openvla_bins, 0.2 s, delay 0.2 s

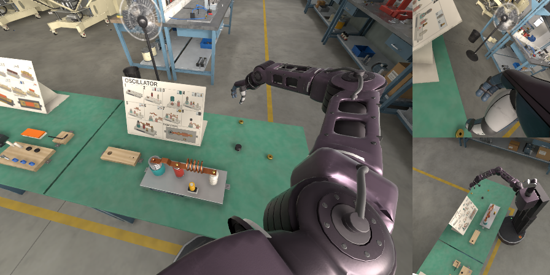R 147 -181 720, -1 61 79, -45 -71 54, 38, tips 12 14 104, 20 65 105, 6 64 105, -8 34 55, -18 33 50. Base. Head -32 52. Camera 1516, 0 -61 -79

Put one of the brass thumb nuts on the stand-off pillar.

141 124 143 127 145 151 121 128 128 128 128 128 128 128 128 128 128 128 128 128 128 128 128 128 128 128 128
